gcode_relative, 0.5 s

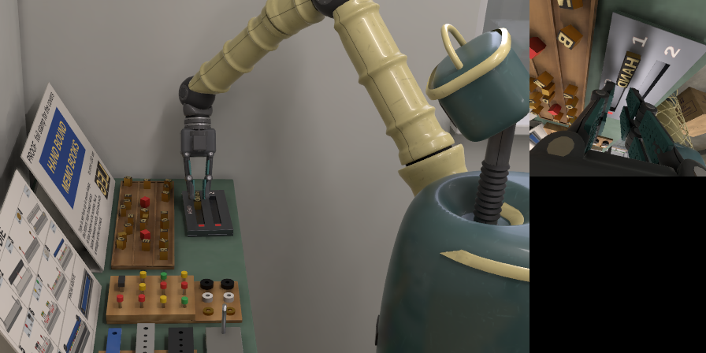R 650 -473 57, -15 45 -88, -95 -32 0, 20. Base. Camera 214 1326 997, 14 -89 -43, -98 -18 5

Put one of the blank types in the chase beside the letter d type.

G91 G1 X48.0 Y51.9 Z21.2 A0.1 B-0.1 C-4.4 S20.2
